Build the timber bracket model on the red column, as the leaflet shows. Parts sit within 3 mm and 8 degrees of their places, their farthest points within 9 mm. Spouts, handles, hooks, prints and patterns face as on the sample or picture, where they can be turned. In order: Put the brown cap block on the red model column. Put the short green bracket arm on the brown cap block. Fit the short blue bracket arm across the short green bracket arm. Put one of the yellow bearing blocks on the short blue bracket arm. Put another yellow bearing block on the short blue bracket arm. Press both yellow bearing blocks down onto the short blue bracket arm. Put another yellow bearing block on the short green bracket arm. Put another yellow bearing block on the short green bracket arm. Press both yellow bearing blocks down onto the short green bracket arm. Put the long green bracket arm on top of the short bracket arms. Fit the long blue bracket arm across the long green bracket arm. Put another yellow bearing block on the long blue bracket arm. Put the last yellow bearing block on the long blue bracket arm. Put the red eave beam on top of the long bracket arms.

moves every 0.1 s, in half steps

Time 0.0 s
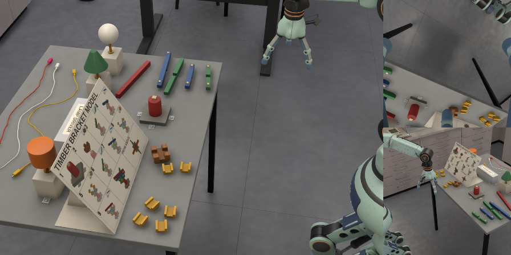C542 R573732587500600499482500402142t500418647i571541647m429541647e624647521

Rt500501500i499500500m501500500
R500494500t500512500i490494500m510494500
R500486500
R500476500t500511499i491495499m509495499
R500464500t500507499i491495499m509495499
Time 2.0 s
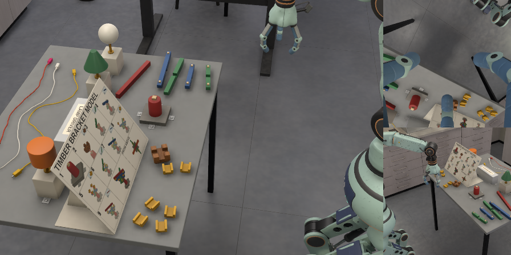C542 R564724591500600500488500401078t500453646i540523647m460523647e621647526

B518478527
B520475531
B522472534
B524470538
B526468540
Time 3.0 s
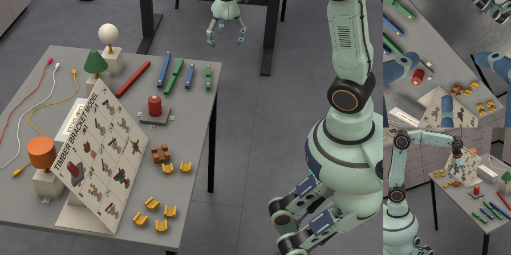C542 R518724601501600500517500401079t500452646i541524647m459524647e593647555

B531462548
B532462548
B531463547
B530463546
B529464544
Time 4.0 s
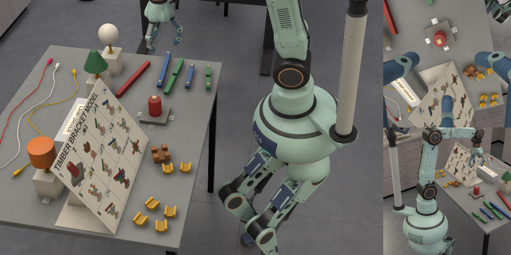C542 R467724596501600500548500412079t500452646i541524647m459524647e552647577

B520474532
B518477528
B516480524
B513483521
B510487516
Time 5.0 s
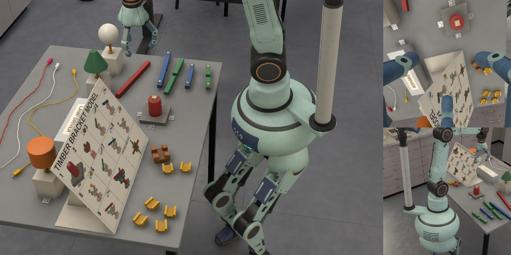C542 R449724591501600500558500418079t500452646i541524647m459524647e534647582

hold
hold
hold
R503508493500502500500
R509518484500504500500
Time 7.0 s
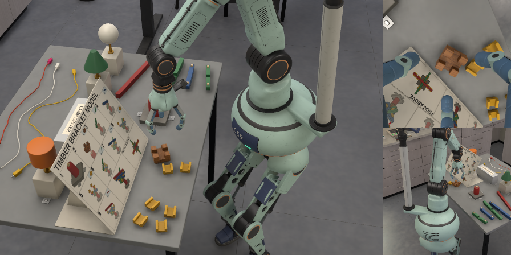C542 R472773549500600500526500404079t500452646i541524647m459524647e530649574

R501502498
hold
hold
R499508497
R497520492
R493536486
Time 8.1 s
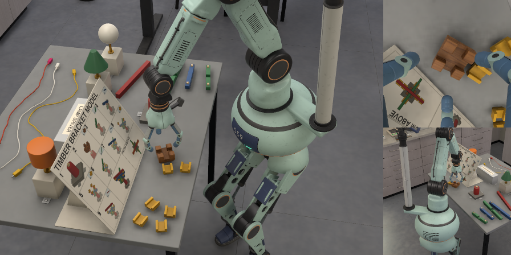C542 R470787543500600500526500404079t500452646i541524647m459524647e518655567

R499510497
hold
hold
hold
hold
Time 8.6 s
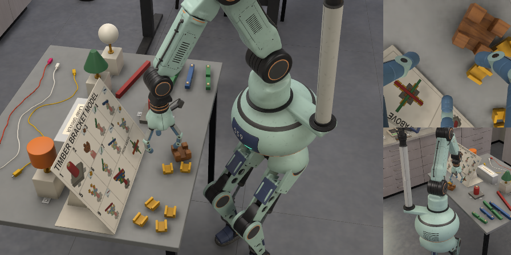C542 R470788543500600500526500404079t500452646i541524647m459524647e517656566

R508500501
R519500501
R533498503500498500500
R543498505
R548500505500496500500
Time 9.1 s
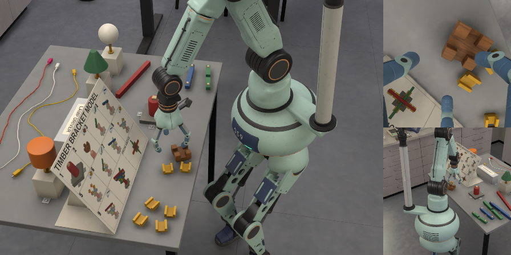C542 R477788544500600500528500404079t500452646i541524647m459524647e521654567

R543500505
R531500504500498500500
R519500501
R511500500
hold
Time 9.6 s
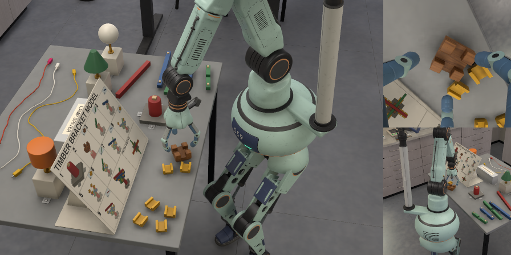C542 R484788545500600500529500404079t500452646i541524647m459524647e525652569

hold
hold
R503506499500498500500
R507516499
R510528497498498499500
R510538496498498499500
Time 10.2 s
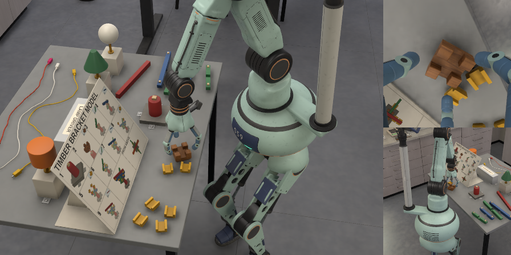C542 R485792544500600499530499405079t500452646i541524647m459524647e523653567

R507538499500498500500
R504532500
R502524501
R500516500
R498508499
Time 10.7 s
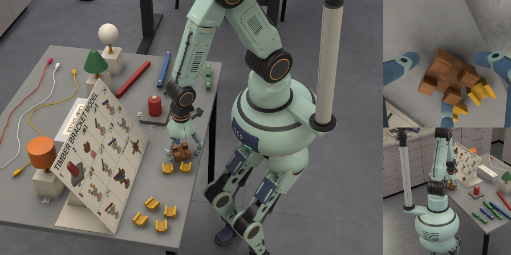C542 R486799544500600500531500405079t500452646i541524647m459524647e517657563

hold
R500500500
hold
Rt500506500i495497500m505497500
Rt500512500i490494500m510494500
Rt500512500i490494500m510494500
Rt500501500i497498499m503498499
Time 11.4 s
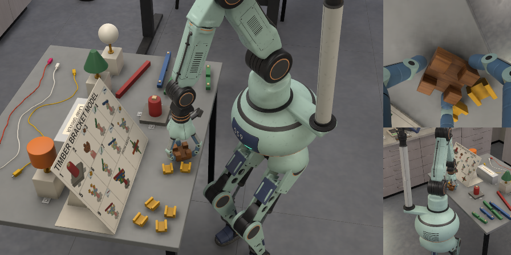C542 R486799544500600500531500405061t500463646i534519647m466519647e517657563

Rt500503499i494497498m506497498
Rt500505498i489495497m511495497
Rt500509498i487493497m513493497
hold
Ri488495497m512495497
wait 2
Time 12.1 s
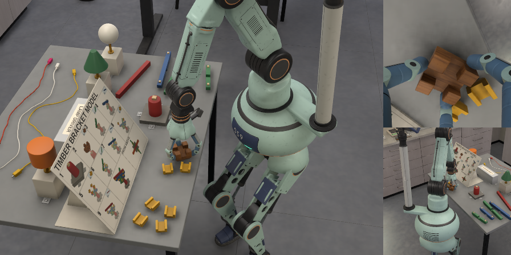C542 R486799544500600500531500405058t500465646i533517646m467517646e517657563

R500486500
R499474502
R496464509500502500500
R492456520500506500500
R482450544500512500500
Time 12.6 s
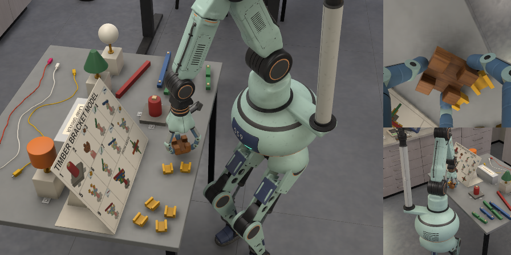C542 R485791546500600500529500404058t500465646i533517646m467517646e523653568

R471446570502518501500
R463442591502524501500
R458440602503528499500
R456438607503530499500
R457440605502530501500
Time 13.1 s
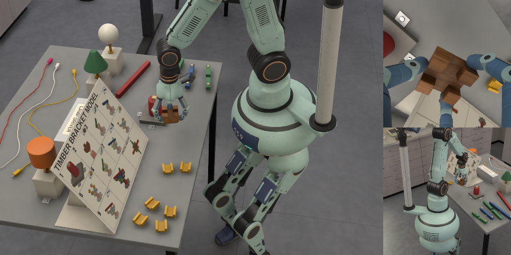C542 R475776570500600500507500400058t500465646i533517646m467517646e532648578

R457442605502530501500i487496497m513496497
R460448598502528501500
R464454582504522502500
R472464564504518502500
R482476544503512499500
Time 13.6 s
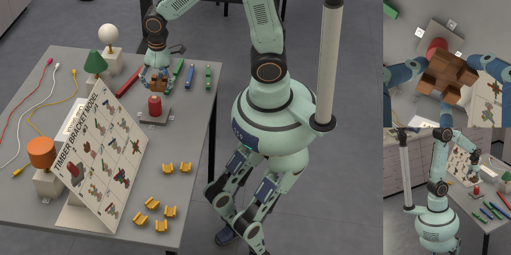C542 R465762593499600500484500401057t500465646i533518646m467518646e534647582

R489486528503508499500
R495494513
R498498504
hold
hold
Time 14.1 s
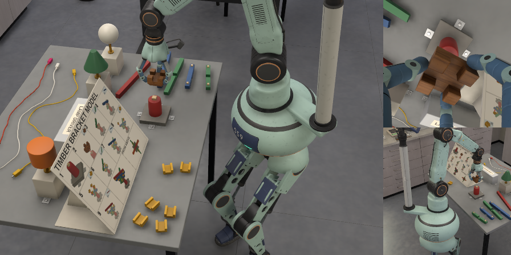C542 R464761597500600501481501402057t500465646i533518646m467518646e533647583

R494512498
R489526495
R485542494502498501500
R486550492
R492544494
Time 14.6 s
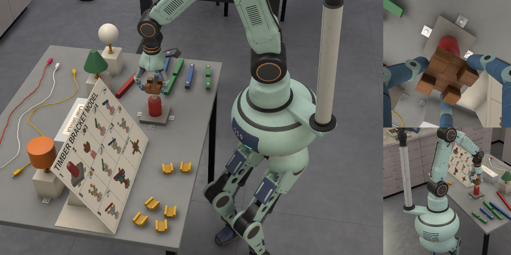C542 R461770596499600502482502402057t500465646i533518646m467518646e526649583

R496528498
R500514500
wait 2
Rt500505499i487497497m513497497
hold
R500504500
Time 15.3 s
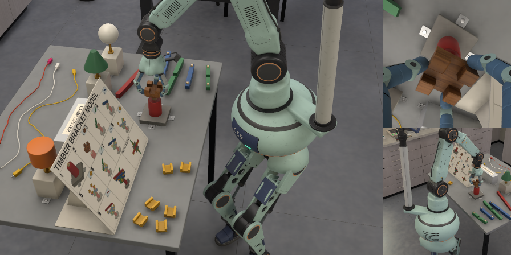C542 R460773596499600502482502402057t500465646i533518646m467518646e523650583

R500510500
R501510498
R501508498
hold
Rm514497497
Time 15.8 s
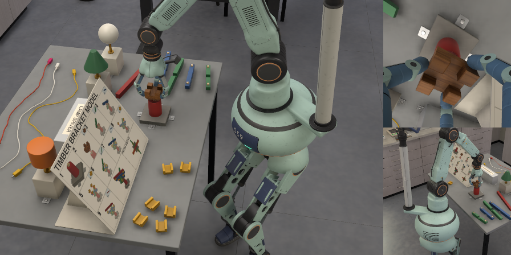C542 R461775595499600502481502402057t500465646i533518646m467518646e522651583

hold
hold
R499504502
R499506502498500499500i486496497
R500508500
R500506500
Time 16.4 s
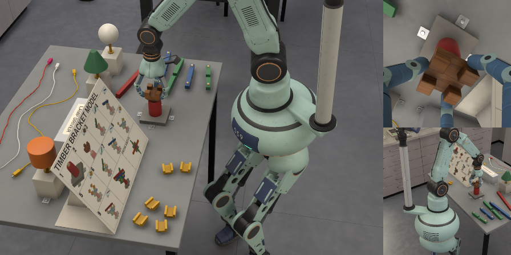C542 R460776596499600501482501402058t500466646i533518646m467519646e521651584

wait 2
R500504500t500502500i493498499m507498499
Rt500499500i500499500m501500500
Rt500498500i502501500m498501500
Rt500496500i503502500m497502500
Rt500492500i505504500m495504500
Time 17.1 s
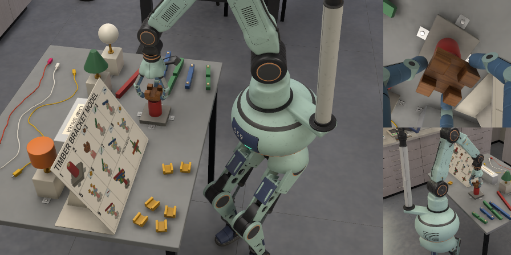C542 R460777596499600501482501402063t500462646i536519646m464520646e521651584

Ri504504500m495504500
Rt500495501i502502500m498502500
hold
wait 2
R500486500
R500472500
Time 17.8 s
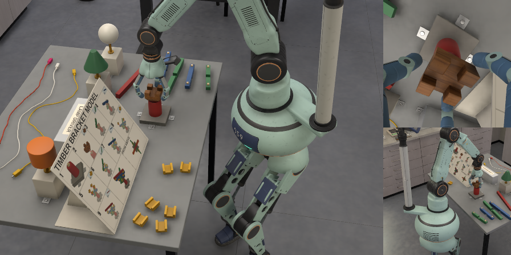C542 R460775595500600501482501402073t500456647i539522646m461522646e521651584

R502456501
R502444501500504500500t500505500i495498500m505497500
R503448503500514500500i490495500m509495500
R503460503500528500500t500505500i491495500
R505482504498544499500t500505500i496498500m504497500
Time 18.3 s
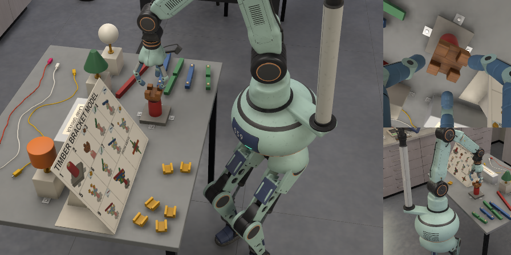C542 R461763596499600502471501404059t500461647i532518647m468519646e530648583

R508500506497554501500t500505500i498499500m503498500
R510514506497560501500t500507498i492495498m508495498
R508520506498558499500t500501500i499499500m501500500
R506520507498550499500t500501500
R505516504498540499500t500499501m497502501
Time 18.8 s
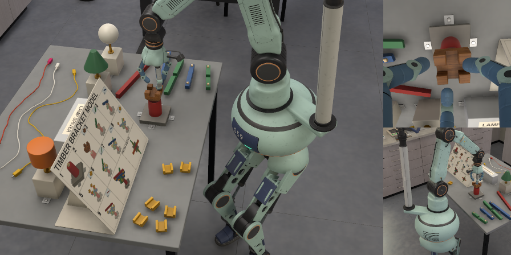C542 R463766598500600500427500431050t500466646i528516646m472516646e529648583

R503512503498526499500
R504508502500516500500
R502504501
hold
hold
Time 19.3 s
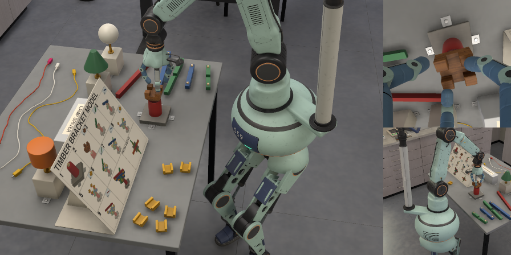C542 R464768598500600500418500442052t500466647i529517646m471517646e528648584

R500504500
R500510500
R500512500
R500512500500502500500
R502516501
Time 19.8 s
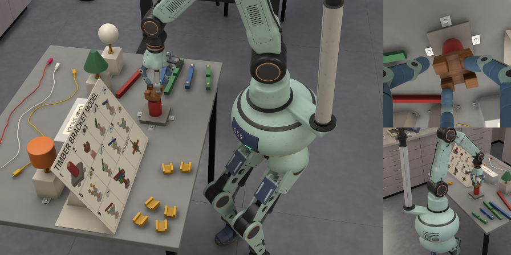C542 R464770598499600500418499443051t500466647i530516646m471517646e527649584

R502520501i500501501
R502524501
R502526501i500502502
R502524501m500501502
Ri500503502
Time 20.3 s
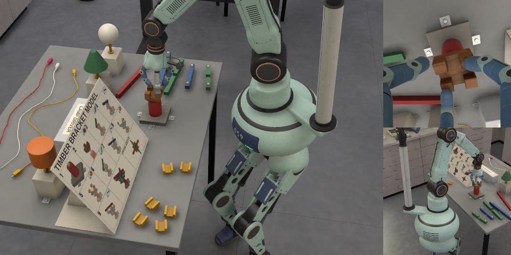C542 R464771598498600499418498443051t500466647i530516645m471516645e527649584

Rm499502503
hold
Ri500503503
R500520500
R500522500i500504503m499503502
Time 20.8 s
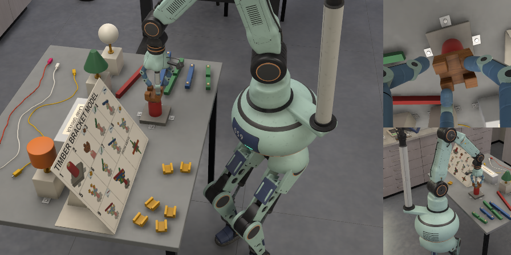C542 R464771598498600499418498443051t500466647i529516646m471516646e526649584

R502524501
R502524501
Ri500504502
hold
Ri500505502
Rm499504502
R500520500
R500512500i501505502m498504502
